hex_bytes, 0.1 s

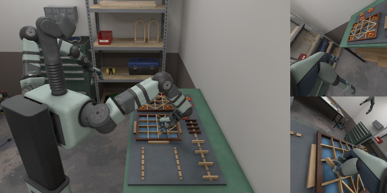R 112 775 982, -8 100 -5, -73 -3 68, 2, tips 13 31 105, 19 46 106, 6 46 105, -8 35 48. L -312 581 1256, 0 100 0, -49 0 -87, 81, tips 13 10 103, 18 -89 104, 3 -89 105, -11 -90 102. Base. Camera 834, 0 48 88, 100 -1 0

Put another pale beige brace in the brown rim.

7FB7FB8218038017F4FFF800800800800800800800800800800800800800800800800800800000800800800800800800800800800800800800800800800
